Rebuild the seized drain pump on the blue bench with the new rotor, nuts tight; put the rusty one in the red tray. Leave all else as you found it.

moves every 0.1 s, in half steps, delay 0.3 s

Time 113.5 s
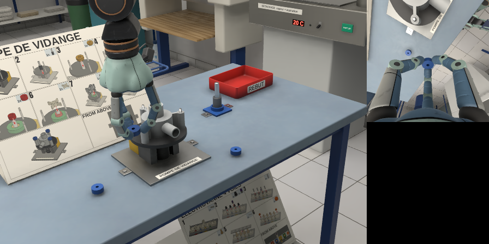C526 R470595430502600505555503417020t500483646i516509646m484509647e546493422

R501574494496558503500
R499554497496548503500
R500538500499536502500
R501526503499520502500t500507498i492496497m510495496
R500520500t500505498i494497498m508496497
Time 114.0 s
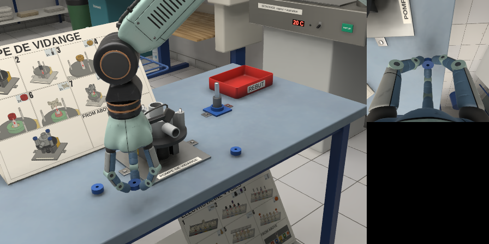C526 R469619422501600501504501400020t500483646i516509646m484509646e537503421

R500512500
Ri493497497
Rt500506497i492496496m508494496
Rt500507497i491496496m510494495
Rt500504499i495497498m506496498
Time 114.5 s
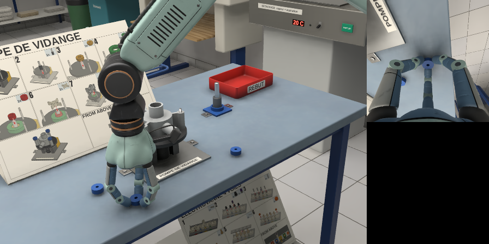C526 R469626422500600500487500401020t500483646i516509646m484510647e535506421

Rt500501499i498499499m502499499
Rt500499500i501501500m499501500
Rt500497500i503502500m497502500
Rt500495500i504503500m496502500
Rt500496500m497502500
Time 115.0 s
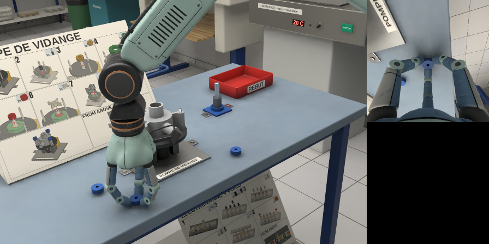C526 R469626422500600500487500401021t500482646i516509646m484510647e535506422

Rt500497500i502501500m497501500
Rt500498500
Ri501500500m499500500
hold
hold
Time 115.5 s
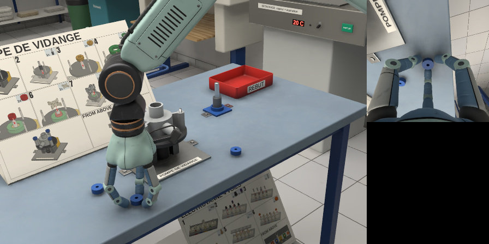C526 R469627422500600500487500401032t500476646i520512646m479512647e535506422

R500484500t500494501i505503501m495503500
R500466500500502500500
R500450500500512500500t500495500i504503500
R500444500500524500500
R500428504500538500500
R503416511500548500500
R506400523500552500500
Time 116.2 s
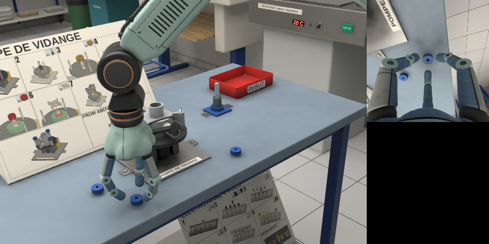C526 R469620422500600500484500401043t500470647i525514647m474515647e537503421

R509398539499552497500
R514412564499552497500
R519434584498552499500
R523460602500552500500
R525484611501552498500
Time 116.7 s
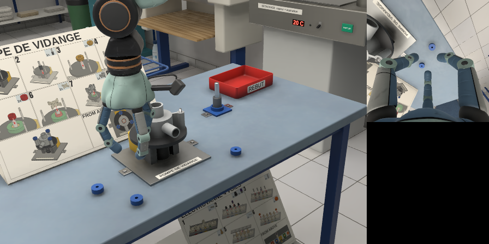C526 R470597427499600500444500417044t500470646i526515646m474515647e547492423

R522502604501550498500
R520508594500552500500
R516518572500552500500
R511526551501548498500
R506532528501532498500
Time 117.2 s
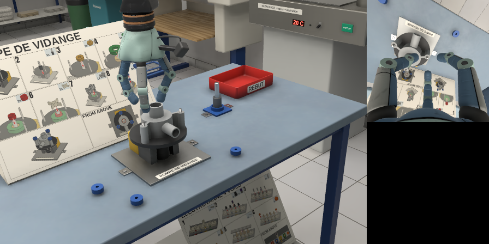C526 R476587454500600500411500454044t500470646i526515646m474515647e553489433

R501532507502514501500
R500530500
R501526498
R500514500
hold
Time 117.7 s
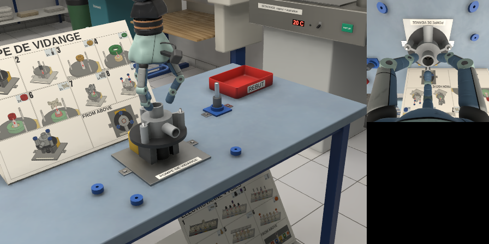C526 R479594466500600500401500487044t500470646i526515646m474515647e552493438

R500500500
hold
Rt500504500i496497500m505497500
hold
Rt500504500m505497500
Rt500504500i496498500m505497500
Rt500504500i496498500m505497500
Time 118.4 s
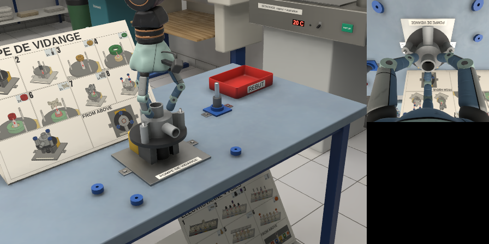C526 R479597465500600500401500487043t500471646i525515646m474515647e551494439

Rt500504500i496498500m505497499
Rt500504500i499500500m501500499
Rt500503499i495497498m506497497
Rt500508496i488493494m514492493
Rt500513494i481489490m520488490
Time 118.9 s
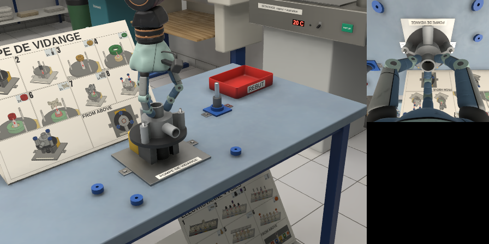C526 R479597466500600500401500487030t500477647i520512647m480511647e551494439

R500498500t500510496i486492493m515491493
R500482500
R500466500m514493494
R500458500
R500456500t500510495i485493493m515492493
R500454500t500512495i483492492m517491492
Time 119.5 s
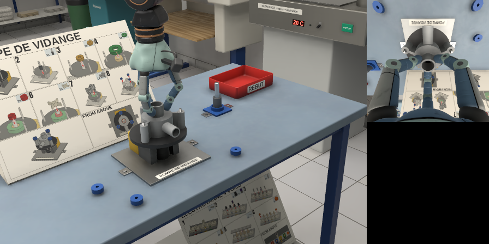C526 R479596466500600500401500487028t500478646i520511646m482510646e551493438

R498456495t500513494i481490490m519490490
R485464476t500514494
R470470455
R451480429
R441488410
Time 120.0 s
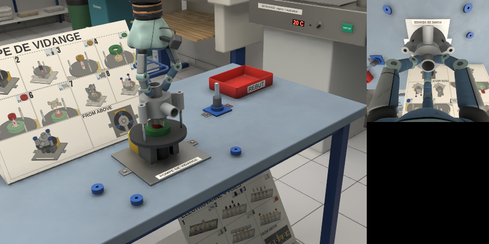C526 R479584465500600500401500487027t500478646i520511646m482510647e555489437

R434494398
R432498394
R432506397
R431514398
R434534402
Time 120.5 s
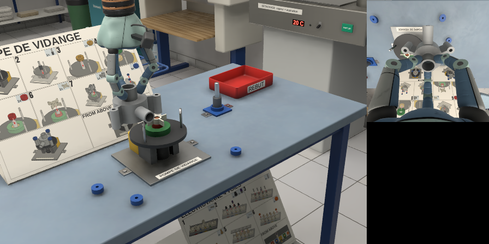C526 R465579445500600501401500487027t500479646i520511646m482510647e548493429

R439556409
R451582426
R464598445
R478596468
R490584485
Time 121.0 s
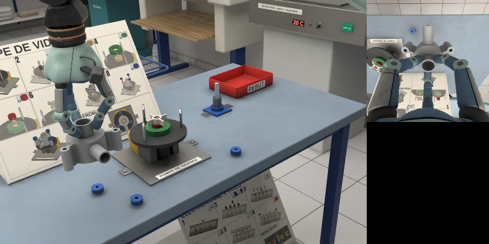C526 R448586419501600501401501487027t500479646i520511646m482510647e533508417

R496566495
R497546501
R499534502
R502524501
R502512501
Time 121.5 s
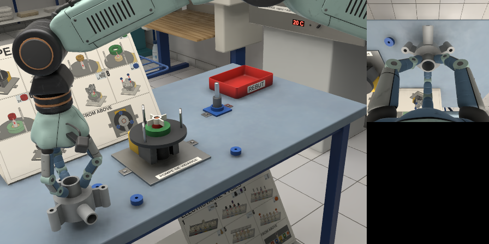C526 R442610410500600500401500487027t500479646i520511646m482510647e525521413

hold
R500500500
hold
Rt500510496i485492493m515493493
Rt500503499i495497498m505498498
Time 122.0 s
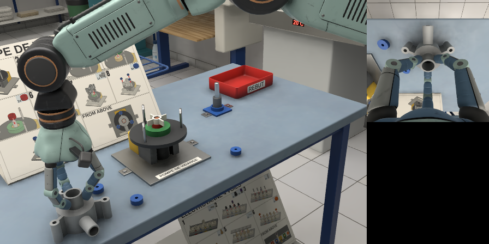C526 R442615410500600500401500487027t500479646i520511646m482510647e524523413

R500500500t500499500i501500500m499500500
Rt500497500i503502500m497501500
Rt500495500i504503500m496502500
Rt500494500i504503500m494504500
Rt500496500m495503500
Rm497502500
hold
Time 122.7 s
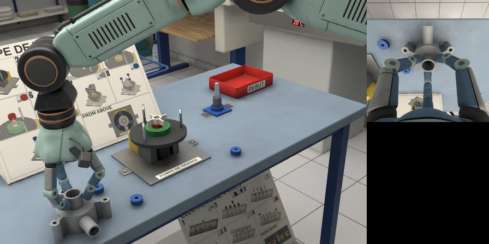C526 R442615410500600500401500487034t500475646i522513646m479512647e524523413

hold
R500484500t500502500i497498499m504498499
R500466500500498500500t500506498i491495496m510495496
R500452500500494500500t500502500i496498499m505498499
R504446505498488499500t500499501i502501501m498501501
